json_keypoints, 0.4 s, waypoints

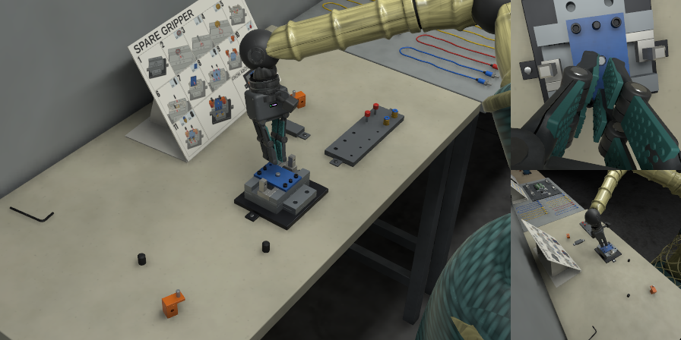R 758 -317 104, -27 11 -96, 36 93 0, 8. Base. Camera -110 747 1164, 51 -59 -63, -75 -66 0
{"arm": {"points": [791.0, -329.7, 218.7, 753.3, -329.7, 104.0, 763.4, -303.8, 104.0]}, "base": [0.0, 0.0, 0.000]}

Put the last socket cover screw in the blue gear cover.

{"arm": {"points": [785.7, -330.3, 209.1, 753.3, -326.6, 93.2, 760.9, -307.6, 93.5]}}
